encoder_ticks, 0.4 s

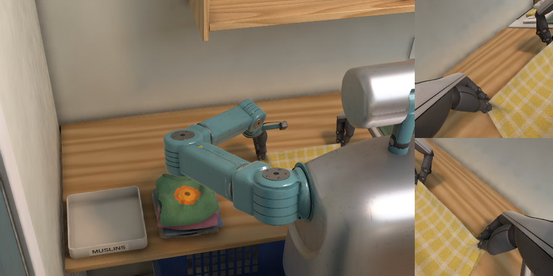R joints 57 33 -56 89 51 -70 39, 550 -144 42, -21 18 -96, 97 18 -18, 0, tips 13 46 123, 22 49 125, 5 51 127. L joints 79 34 -90 88 61 -54 56, 550 108 41, -21 -17 -96, -97 17 18, 0, tips 16 -44 125, 22 -53 127, 5 -44 124. Torso joints 329. Base. Camera -742 553 1234, 75 -16 -64, -20 -98 1
2697,2425,1409,3059,2630,1254,2493,0,13,46,123,22,49,125,5,51,127,2948,2430,1023,3047,2745,1428,2689,0,16,-44,125,22,-53,127,5,-44,124,329,0,0,2048

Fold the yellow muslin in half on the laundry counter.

2695,2398,1401,2993,2622,1286,2462,0,20,76,107,18,26,113,5,37,119,2939,2402,1005,2980,2761,1463,2661,0,19,-81,106,19,-26,113,5,-35,118,330,0,0,2048
